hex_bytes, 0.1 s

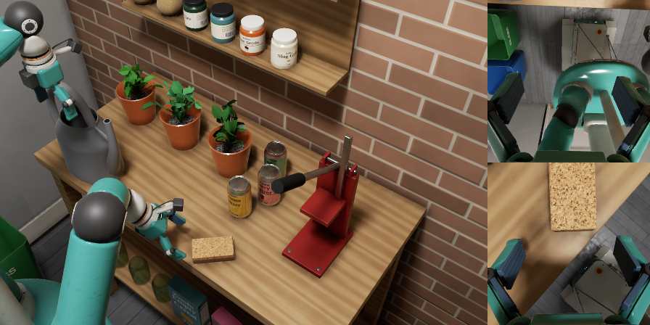R -186 1090 763, 57 82 5, 9 0 -100, 96. L -452 759 906, 0 100 0, 79 0 -62, 96. Camera 2030, -2 72 69, 100 2 0

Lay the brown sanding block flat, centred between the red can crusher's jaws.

80B80B8417F77FF80C000800800800800800800000
